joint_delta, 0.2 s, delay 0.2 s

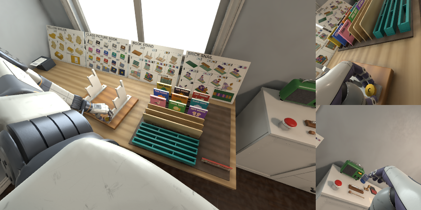R joints -29 64 31 130 36 -43 38, 501 -405 377, 53 0 -85, 85 0 53, 96, tips 15 -12 123, 21 106 124, 4 106 125, -13 107 122, -28 104 102. L joints -32 93 -41 84 30 31 33, 262 561 50, 0 0 -100, -84 54 0, 23, tips 15 -27 124, 24 -64 125, 6 -65 125, -10 -40 66, -21 -39 59. Torso joints 807. Base. Head 37 52. Camera 110 44 751, 49 36 -79, 60 -80 0

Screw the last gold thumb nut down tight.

R499500501499501501499500t500500500i500500500m500500500r500500500l500500500 L505472552451263565594481t502470489i498515494m499514494r500500497l501500497 B500500500
